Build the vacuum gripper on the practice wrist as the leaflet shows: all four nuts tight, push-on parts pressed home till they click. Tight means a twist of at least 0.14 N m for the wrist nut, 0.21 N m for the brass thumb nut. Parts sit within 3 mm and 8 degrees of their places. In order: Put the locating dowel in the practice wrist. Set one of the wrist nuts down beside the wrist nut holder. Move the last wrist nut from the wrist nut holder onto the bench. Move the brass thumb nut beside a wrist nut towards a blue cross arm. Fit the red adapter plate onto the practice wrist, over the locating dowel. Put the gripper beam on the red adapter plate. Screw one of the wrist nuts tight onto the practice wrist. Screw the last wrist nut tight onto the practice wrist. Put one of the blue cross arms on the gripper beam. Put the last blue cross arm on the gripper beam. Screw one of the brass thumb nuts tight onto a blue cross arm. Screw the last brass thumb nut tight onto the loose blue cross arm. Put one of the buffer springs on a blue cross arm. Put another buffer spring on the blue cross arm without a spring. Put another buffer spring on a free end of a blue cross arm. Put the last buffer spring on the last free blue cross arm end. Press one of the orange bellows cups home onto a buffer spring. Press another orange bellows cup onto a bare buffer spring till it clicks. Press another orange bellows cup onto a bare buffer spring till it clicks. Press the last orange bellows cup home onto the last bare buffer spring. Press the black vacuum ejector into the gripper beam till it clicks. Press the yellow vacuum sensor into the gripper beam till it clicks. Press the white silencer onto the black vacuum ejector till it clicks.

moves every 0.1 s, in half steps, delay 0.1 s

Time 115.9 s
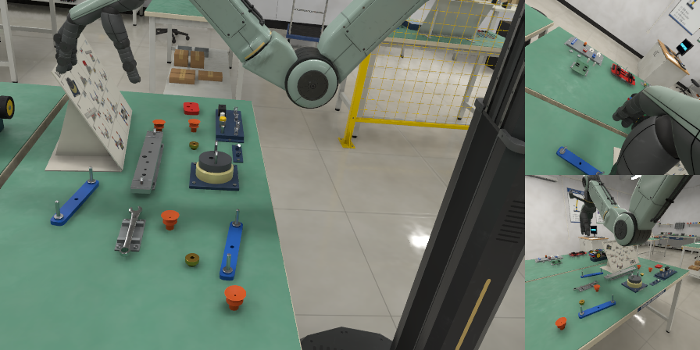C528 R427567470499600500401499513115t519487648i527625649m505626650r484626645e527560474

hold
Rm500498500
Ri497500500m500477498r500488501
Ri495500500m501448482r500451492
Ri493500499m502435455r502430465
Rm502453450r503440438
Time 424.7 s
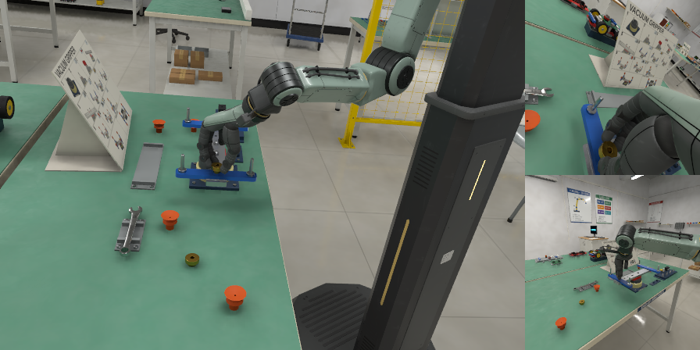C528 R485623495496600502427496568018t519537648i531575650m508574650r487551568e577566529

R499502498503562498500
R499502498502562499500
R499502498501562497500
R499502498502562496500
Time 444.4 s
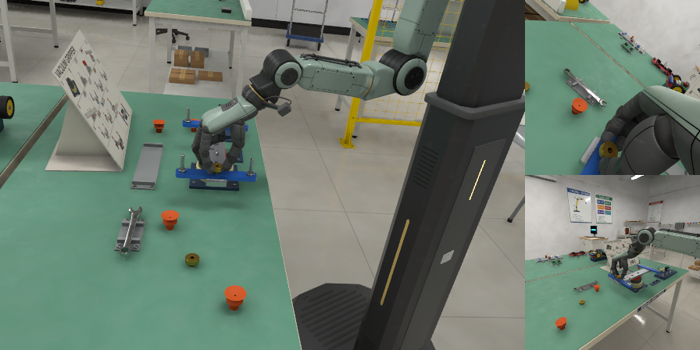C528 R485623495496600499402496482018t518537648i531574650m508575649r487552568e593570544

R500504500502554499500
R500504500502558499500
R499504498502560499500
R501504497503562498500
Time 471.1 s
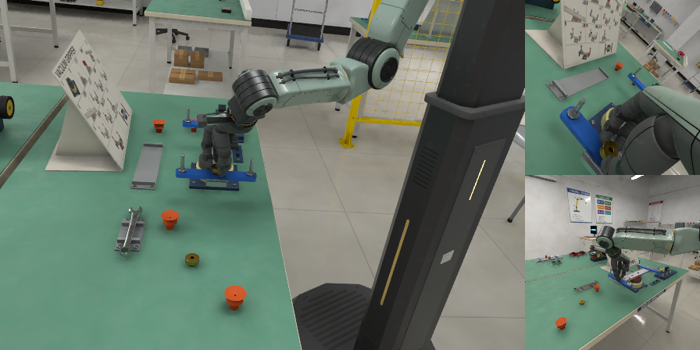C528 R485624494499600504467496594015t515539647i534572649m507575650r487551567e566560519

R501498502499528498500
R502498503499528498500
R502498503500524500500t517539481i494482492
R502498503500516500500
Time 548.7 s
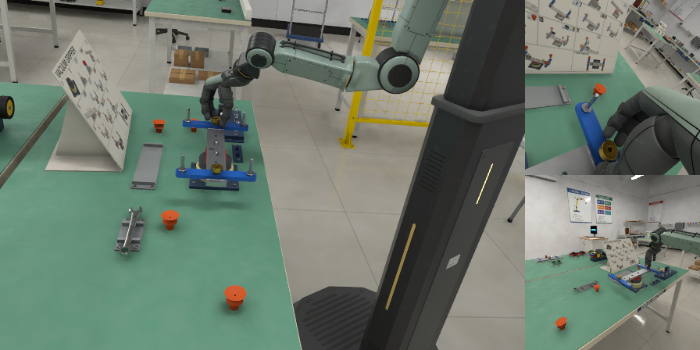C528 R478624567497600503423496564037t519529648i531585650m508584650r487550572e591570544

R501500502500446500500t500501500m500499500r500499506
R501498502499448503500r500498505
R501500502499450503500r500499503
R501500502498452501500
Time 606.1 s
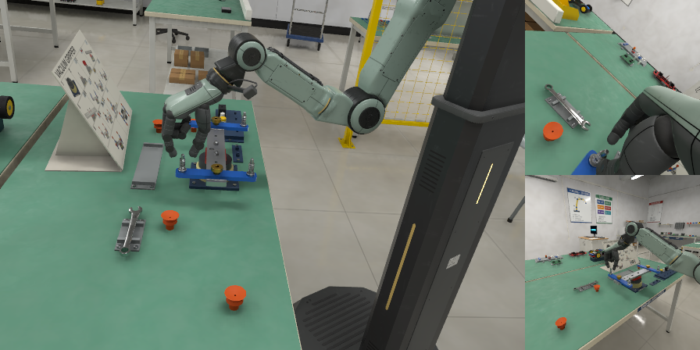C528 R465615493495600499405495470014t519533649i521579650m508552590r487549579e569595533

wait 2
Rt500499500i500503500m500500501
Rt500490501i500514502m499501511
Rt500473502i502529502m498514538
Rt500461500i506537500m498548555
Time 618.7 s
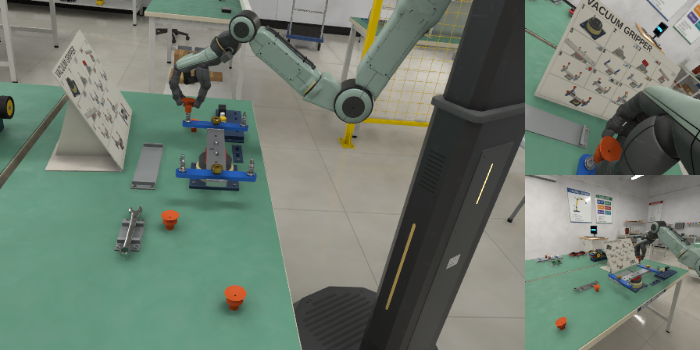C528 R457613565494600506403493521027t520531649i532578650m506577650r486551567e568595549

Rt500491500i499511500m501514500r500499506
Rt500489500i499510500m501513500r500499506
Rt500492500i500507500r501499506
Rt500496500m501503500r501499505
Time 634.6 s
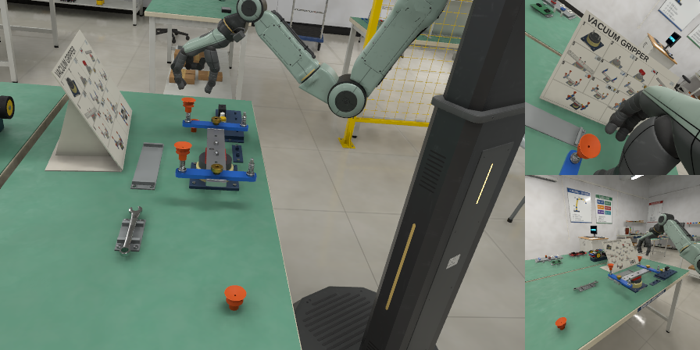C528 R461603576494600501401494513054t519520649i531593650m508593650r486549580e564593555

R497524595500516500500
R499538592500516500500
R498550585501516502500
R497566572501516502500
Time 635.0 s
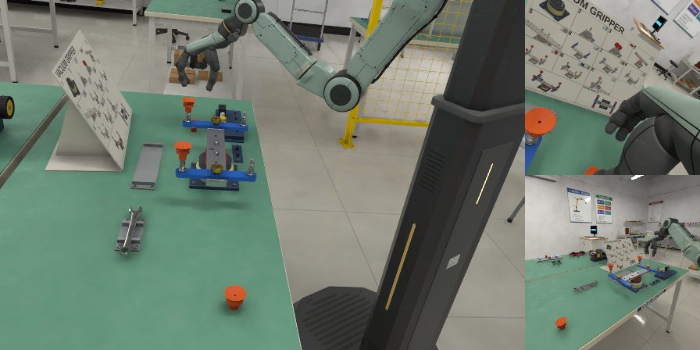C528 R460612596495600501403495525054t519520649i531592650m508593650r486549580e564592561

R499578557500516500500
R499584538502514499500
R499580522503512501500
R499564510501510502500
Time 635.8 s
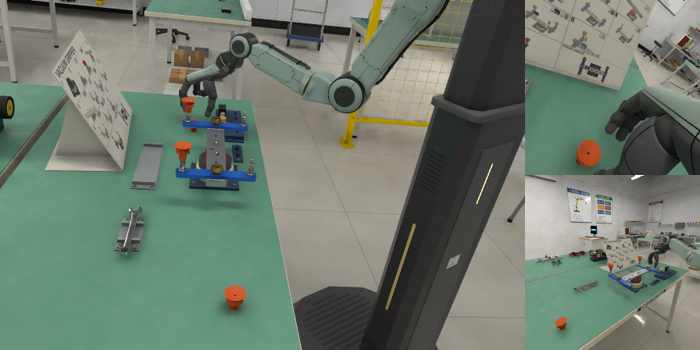C528 R459635607495600501408495538054t519520649i531592650m508593650r486549580e568593561

hold
hold
R493510485
R491522473
R494530478
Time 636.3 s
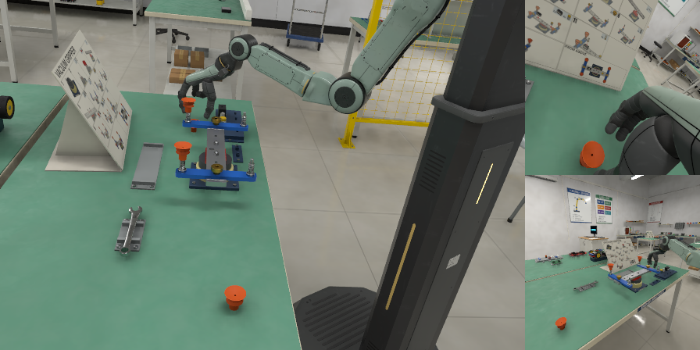C528 R458637605495600502408495538054t519520649i531592650m508593650r486549580e568593561

R497532490
R498530497
R500528500
R500516500
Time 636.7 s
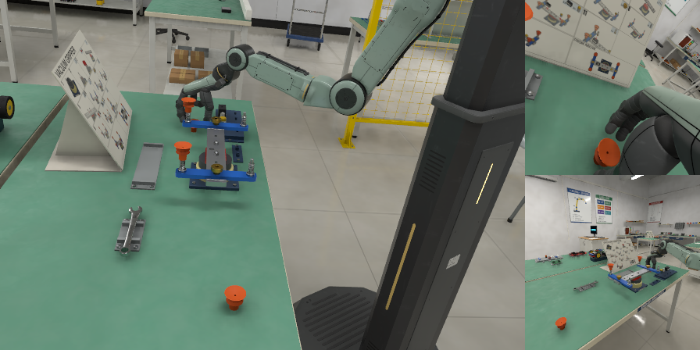C528 R458644603495600502408495538054t519520649i531592650m508593650r486549580e568593559

hold
hold
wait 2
Rt500504500i500496500m500497500
Rt500505500i500495500m500496500
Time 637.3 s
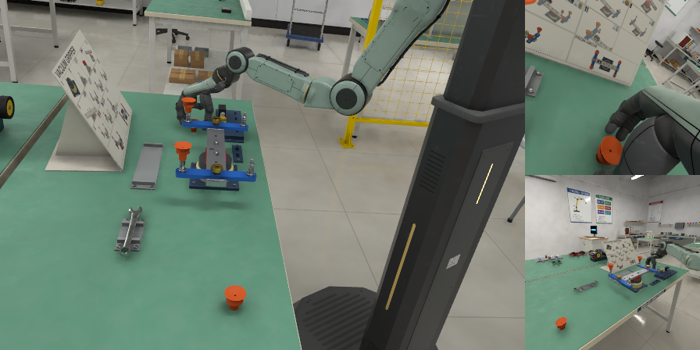C528 R458645603495600502408495538054t519520649i531592650m508593650r486549580e568593559

Rt500505500i500494500m500496500
Rt500505500i500494500m500496500
Rt500504500i500494500m500496500
Rt500504500i500494500m500496500
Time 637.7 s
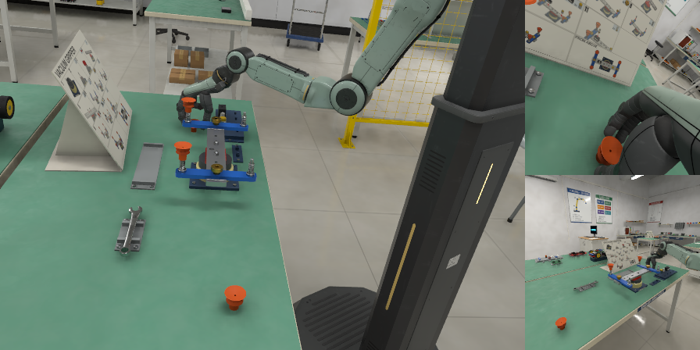C528 R458645603495600502408495538040t520526649i531584650m508587650r486549580e568593559

Rt500505500i500494500m500496501
Rt500505500i500494500m500496501
Rt500505500i500494500m500495500
Rt500505500i500494500m500494500
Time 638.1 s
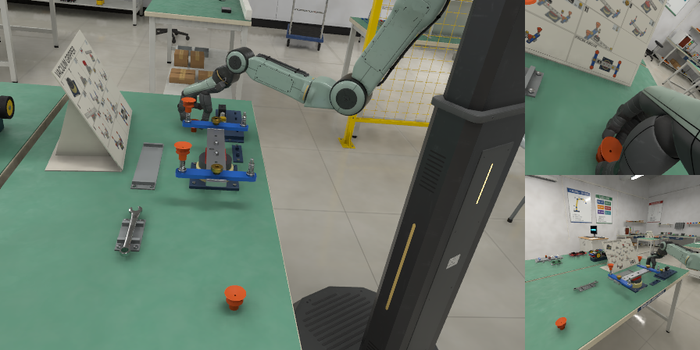C528 R458645603495600502408495538029t520531649i531577650m508582650r486549580e568593559

Rt500500499i500499500m500494500
Rm500494500
Rt500502499i499497499m500499499
Rt500508499i499495499m500499499r500500499
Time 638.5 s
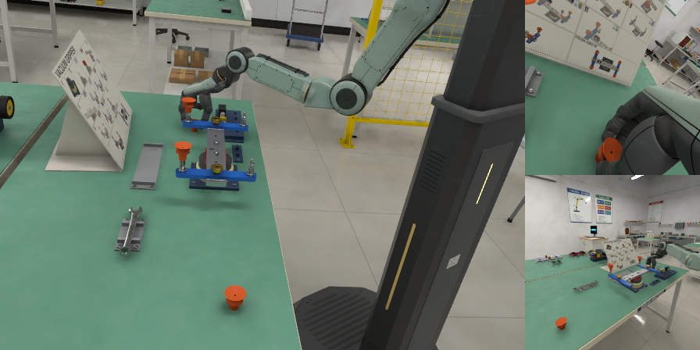C528 R458645603495600502408495538026t520531648i531576650m508576651r486549580e568593559

Rt501511499i499494499m500498499r500500496
Rt501508499i500496499m500498499
R500496500t501508499i499495499m500497499r500500496
R500488500r500500497
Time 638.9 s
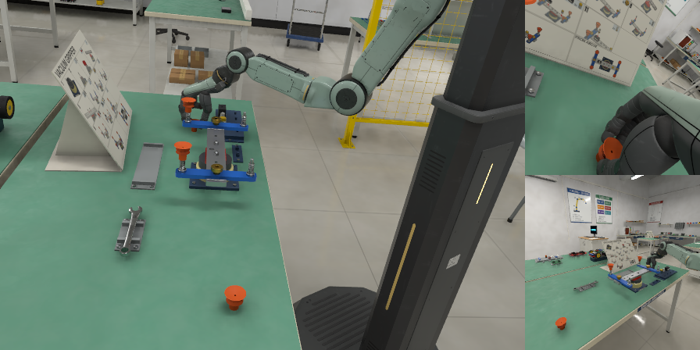C528 R458645603495600502408495538023t519534649i531574650m508577650r486549576e568593559

R500488500r500500497
R502494499t501507498r500501497
hold
R500500500r500501497
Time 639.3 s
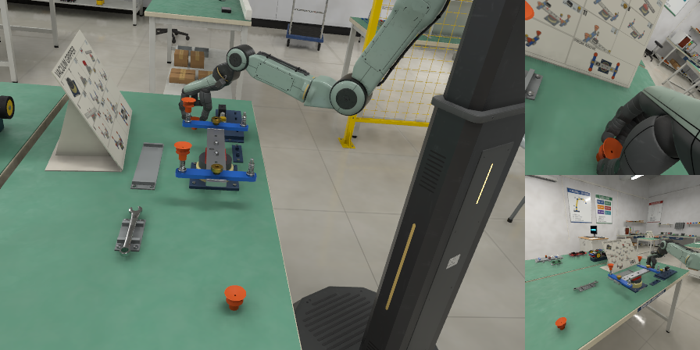C528 R458643602495600502408495538022t519534649i531574650m508577650r486549572e568594559

hold
R503488498r500501497
R511466491502498499500
R523448477502496499500
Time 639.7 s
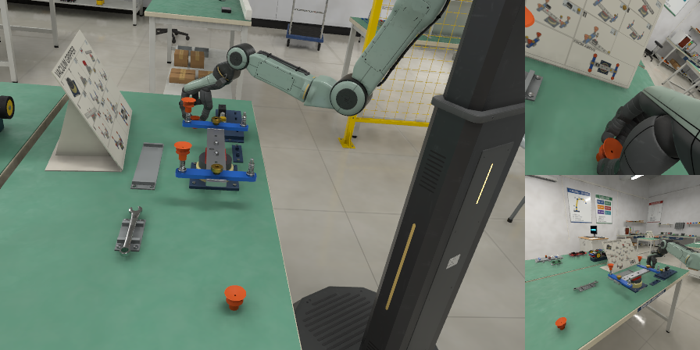C528 R459640602495600502407495537021t519535648i531573650m508577650r486551569e569594559

R540438462502494499500i500495498m500497499r500501499
R553436452502492499500t500507498
R560442445502492499500t500508498m500495498
R566446442502492499500
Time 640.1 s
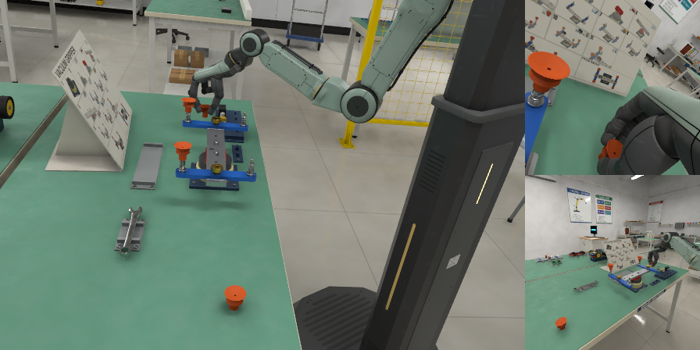C528 R470626592495600504406494533018t520536648i531570649m508577650r486551568e578597554

R567448441502490499500t500508499m500494498
R566448439501490497500t500507499i499498500
R566448439501492497500
R564452443501492497500
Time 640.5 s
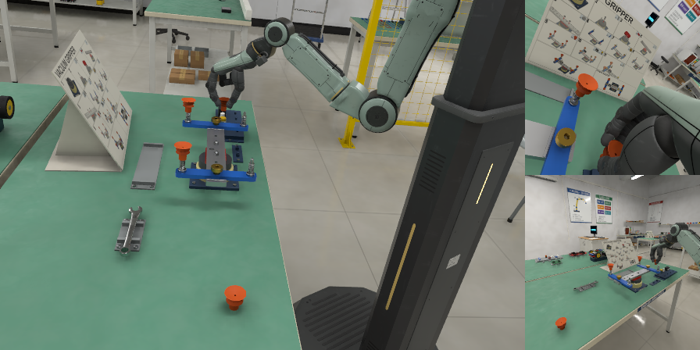C528 R483615580494600505404493527017t520537648i530569649m508577650r486551568e587599549

R560458445501492497500t500508498i500497499m499493497
R551470453501494497500
R538490466
R521502480499498498500
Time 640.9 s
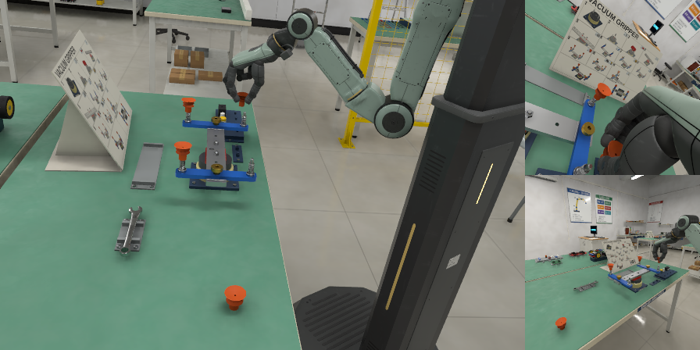C528 R496607569494600507403493522015t520537648i530567649m507576650r486551568e598601545

R508504493499498498500
hold
R500500500
Rt499506499i500499500m500494499
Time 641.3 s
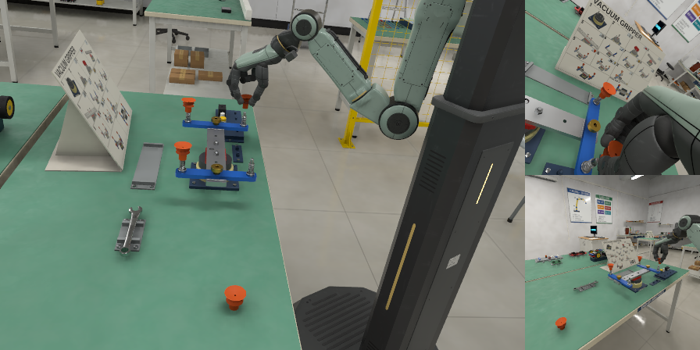C528 R497608568495600506403493521015t520538648i530567649m507576649r486551568e599601545

Rt499504499m500495499
R500502500501500497500
R497506495503498493500
R495510487505498492500
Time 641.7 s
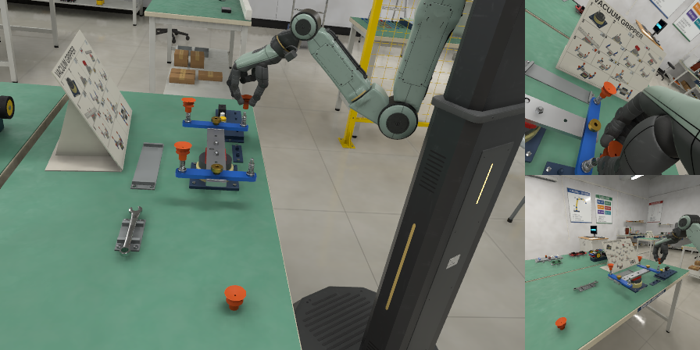C528 R497609568497600507402496521016t520537648i531567649m507576650r486551568e598601545

hold
R501502497501500497500
hold
R500500500
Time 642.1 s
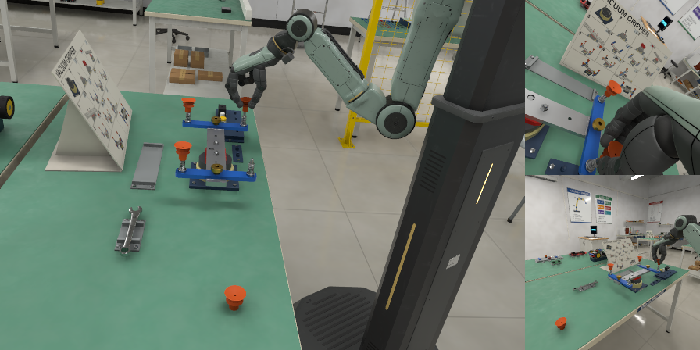C528 R497609566500600509402498521016t520537648i531567649m507576650r486551568e597601545

hold
R500504500
R500508500
R500508500
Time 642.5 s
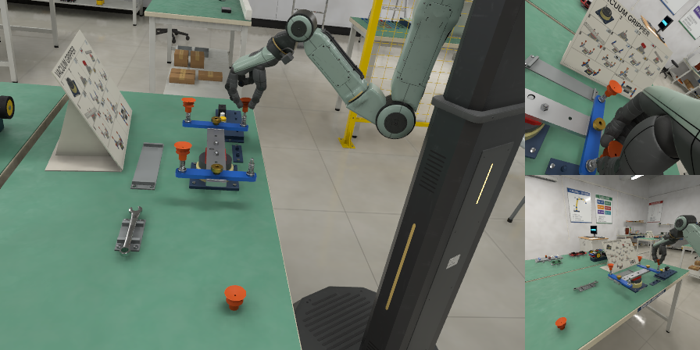C528 R497610566500600509402498520016t520537648i531567649m507576650r486551568e597601545

R500508500
R500510500
R500510500t498506499
hold
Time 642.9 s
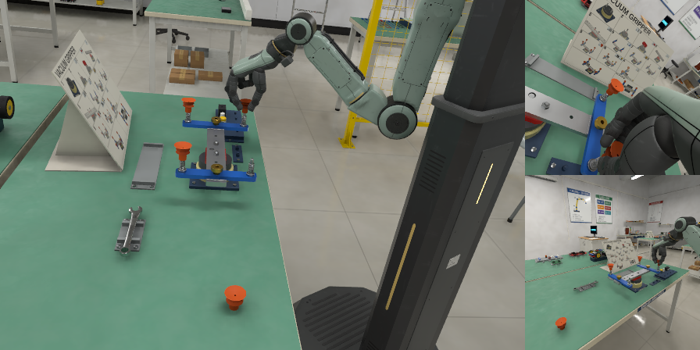C528 R497612566500600509402498520015t520537648i530567649m508576650r486551568e598601545

R501504502t499506499m500495498
Rt499507498
Rt499506498
Rt499503499i500501500m500496498
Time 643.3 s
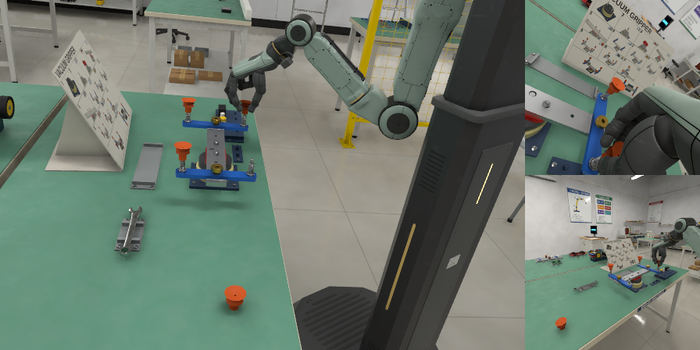C528 R497613566500600509402498520016t520537649i530567649m508577650r486551568e599601545

Rt500501500i500501500m500498499
Rt500501500m500499500
Rt500501500m499500500
Rt500500499i500501500m500501500
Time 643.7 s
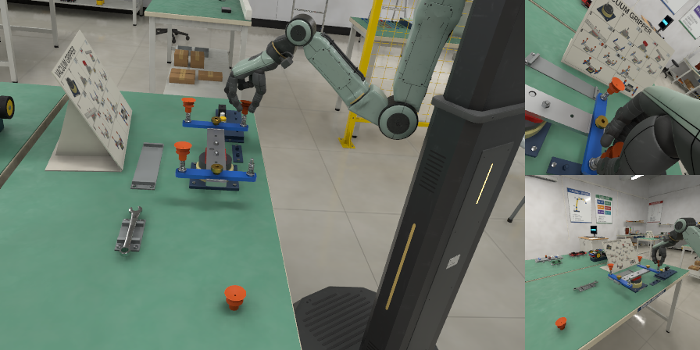C528 R497613566500600509402498520019t520535649i530568649m508578651r486551568e599601545

Rt500499500
Rt500497500i500503500m500503500
Rt500493500i500510501m500506499r500499503
Rt500491500i500515501m500509499r500498507
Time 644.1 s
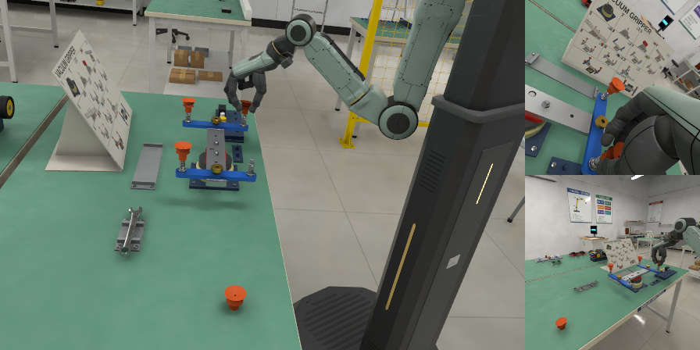C528 R497612566500600509402498520023t520533649i530570649m507581651r486551568e599601545

Rt500490500i500517501m501510500r500497508
Rt500490500i500515500m501510500r500498508
Rt500494500i500510500m500506500
Rm500502500r500500503
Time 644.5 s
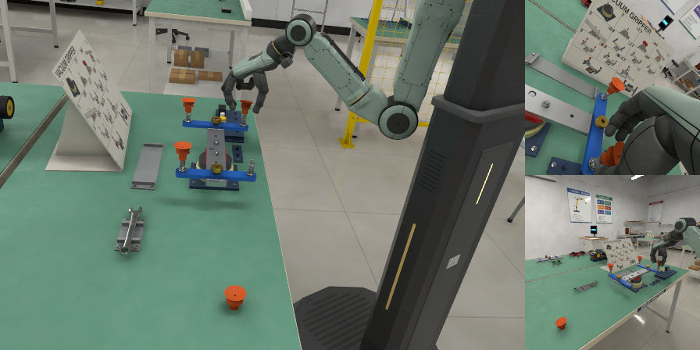C528 R497612566500600509402498520051t519521649i530589650m508593650r486548577e599601545

Rm500499500
Rr500500501
R503498505495500503500
R506494510491500505500
R507494512491500505500
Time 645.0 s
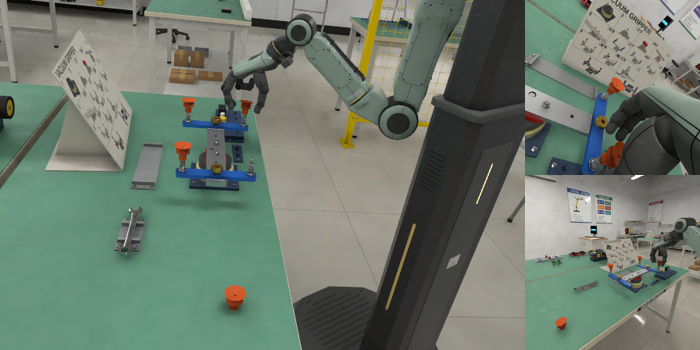C528 R497612567498600506402497521054t519520649i530592650m508593650r486548580e599601545

R506496510491500505500
R504498507
R502500503498500501500
hold
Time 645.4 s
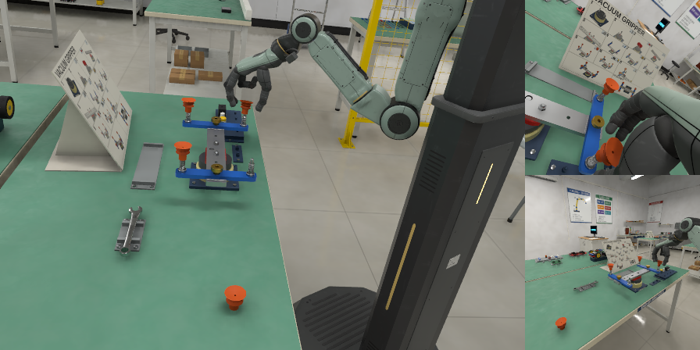C528 R498611569495600501402495521054t519520649i530592650m508593650r486548580e600601544

hold
R499500503t500502500i500499500m500498500
R499500505t500505500i500496500m500495500
Rt500505500m500495500
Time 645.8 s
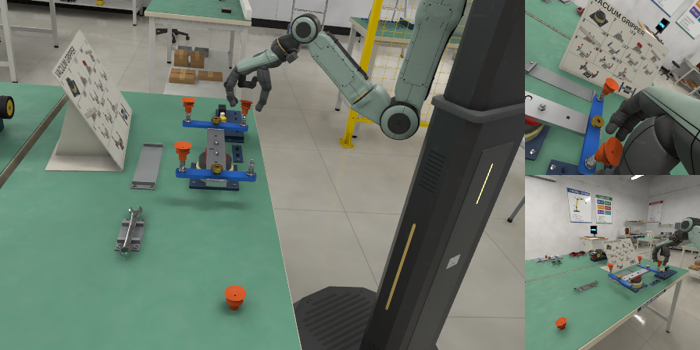C528 R498611569495600501402495521053t520520649i530592650m508592650r486548580e600601544

Rt500505500i500496500m500495500
R500500500500502500500t500504500i500496500m500495500
Rt500504500i500496500m500495500
Rt500504500i500496500m500495500
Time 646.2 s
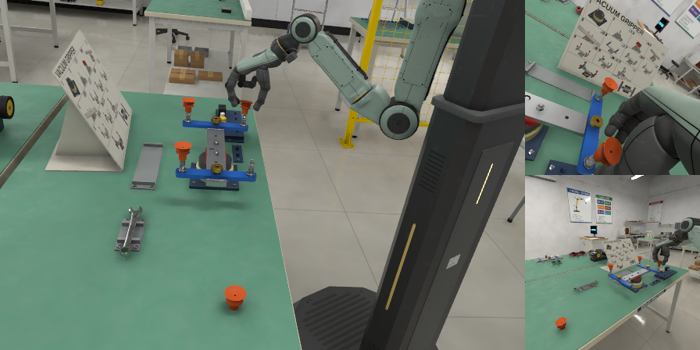C528 R498611569495600501402495521041t520526649i530587650m508585650r486548580e600601545

Rt500504500i500496500m500495500
Rt500504500i500496500m500495500
Rt500505500i500496500m500495500
Rt500505500i500496500m500495500
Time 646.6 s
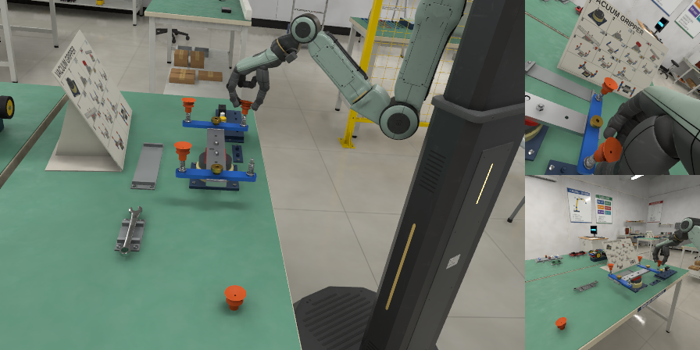C528 R498611569495600501402495521031t520531649i530582650m508579650r486548580e600601545

Rt499500500i500496501m500499500
Ri500496500
Ri500495500m500500499
Ri500494500
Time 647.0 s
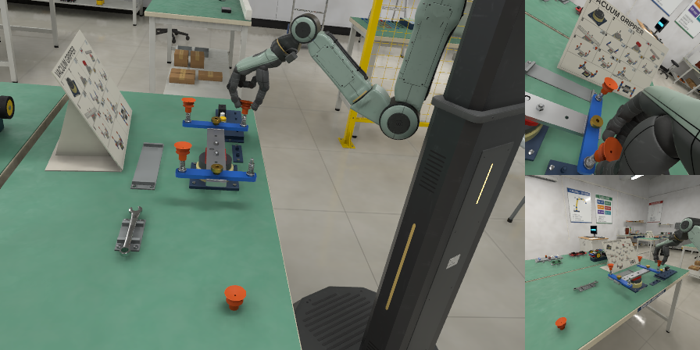C528 R498611569495600501402495521027t519531649i531576650m508578650r486548580e600601545

Rt500503500i500499500m500498500
R502500499t501508498i500499499m500497499r500500499
R501500497t501512497i499497498m500495498r500500496
R498500497t501512497i499495498m500494498
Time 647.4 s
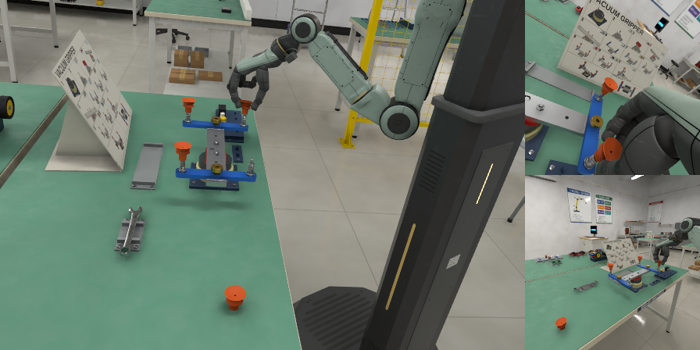C528 R498611569495600501402495521025t520533649i531576650m508577650r486548579e600601544

R498500497t500506499i499496499m500496499r500500496
Rt500505499r500500497
Rr500500497
Rr500501497
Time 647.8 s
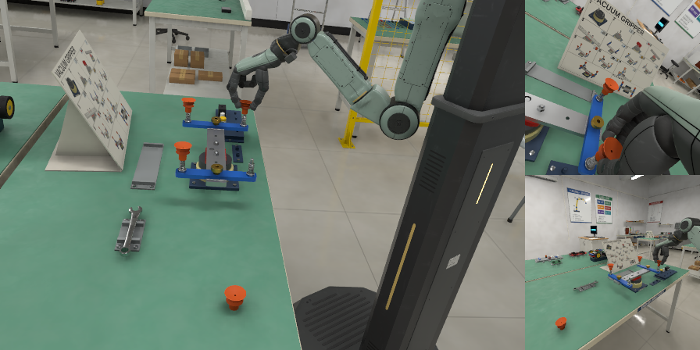C528 R497611569495600501402495521023t519534648i530575650m508577650r486548574e600601545

Rr500501497
hold
R500500496r500501497
hold
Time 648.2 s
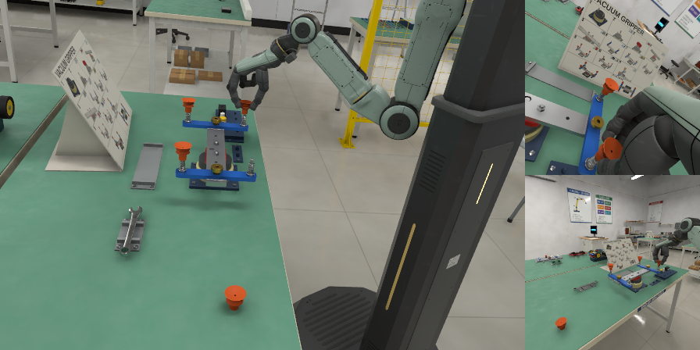C528 R497611569495600501402495521022t519535648i530575650m508576650r486549571e600601545

hold
R499500498r500501499
hold
hold
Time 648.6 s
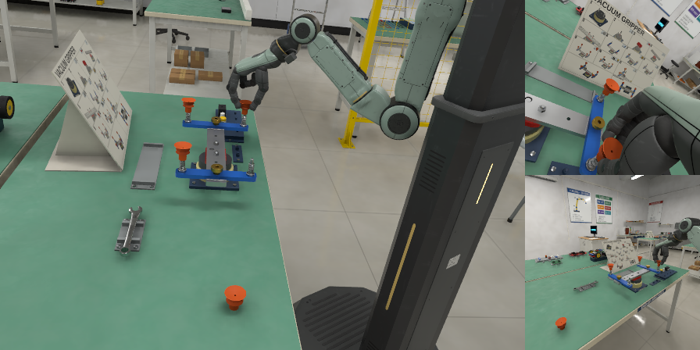C528 R497612568495600501402495521022t519534648i530575650m508576650r486551568e600601544

Rt501508498i500496498m500495498
Rt502517495i499491497m499491496r500500501
R502504499t503527491i498487495m499487494
R502508499i498487496m499487494
R500512500r500501499
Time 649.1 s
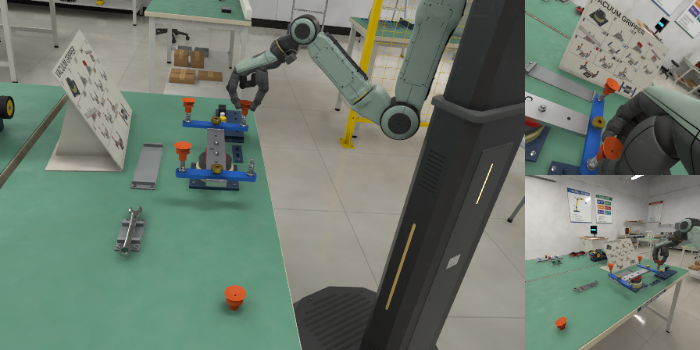C528 R497612568495600501402495521021t519535648i531574649m507576649r486551569e601601544

R499514498t503529490i498485495m500485494
R500512500t503526492i498487496m500487495
R500516500t503530490i498486495m500485494r500500499
R500522500t503533487i497484494m499483493
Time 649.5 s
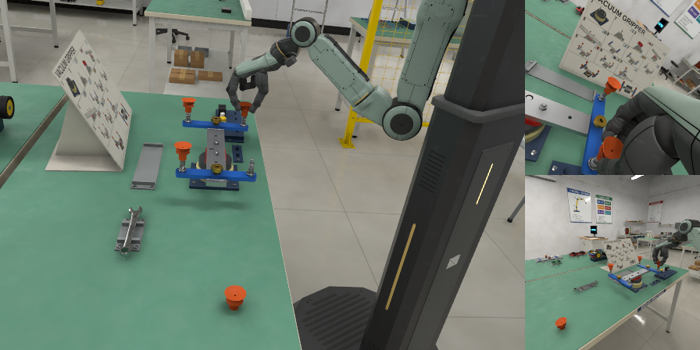C528 R497613568494600501402494521021t520535648i531574649m508576649r486552568e602601544

R500526500t504537485i497482493m499482492
Rt504538485i497483494
Rm500482493
R498514501
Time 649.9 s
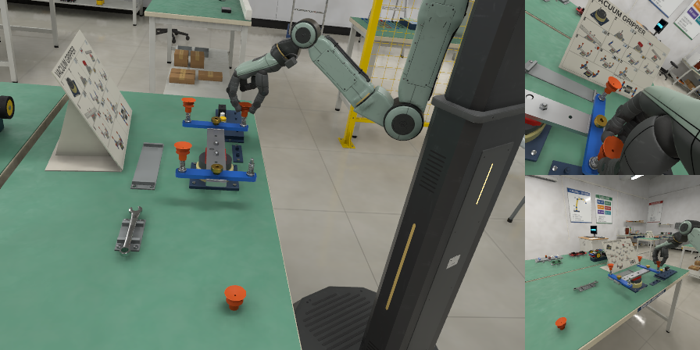C528 R497614568494600502402494521020t519536648i532573649m507576648r486552567e602601544

R498506501
R500498500
R500490500
R500490500t504534486i496484494m500483493
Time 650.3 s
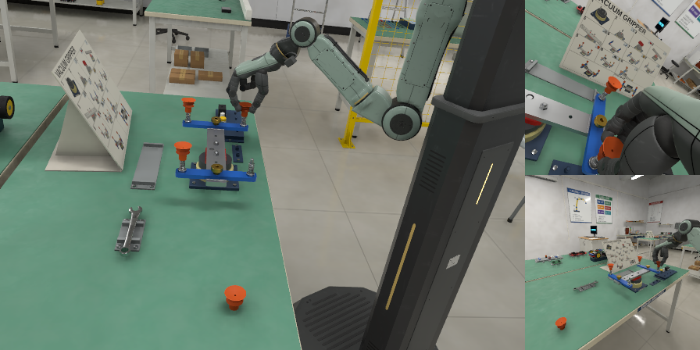C528 R497613568495600501402495521020t520536648i532574649m507576649r486552567e602601544

R500490500t503527491i497488496m500486495
Rt503530489i497486495m500485494
Rt504534487i497484494m500483493
Rt503527491i498487496m500486495
Rt501509498i499496499m500495499
R500490500t500499500i500501500m499500500
Rm500501500
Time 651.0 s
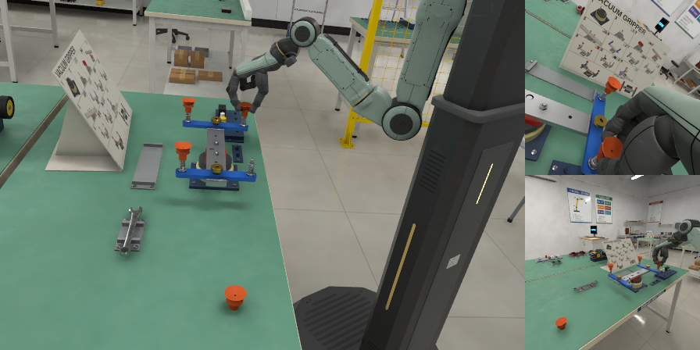C528 R497613568495600501402495521022t520535648i532574650m508577650r486552567e602601544

Ri500501500
Rt500501499m500501499
Rt500499499i499502499m500503499
Rt500496499i499507499m500507499r500499503
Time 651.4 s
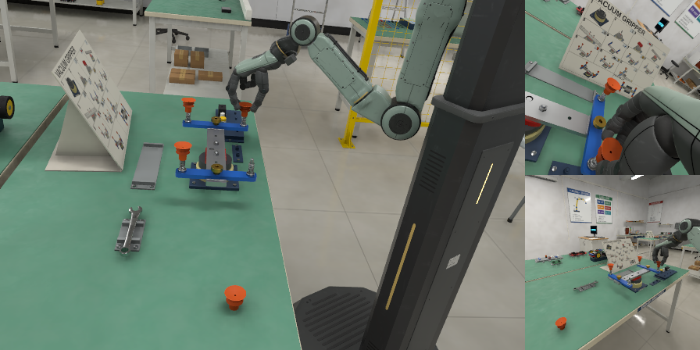C528 R497612568495600501402495521027t520532649i532577650m508579650r486552567e601601544

Rt500492500i499512499m500511500r500499506
Rt500488501i499516500m501514500r500499506
Ri500510500m501509500r500499507
R500502500t500495500m501503500r500499506
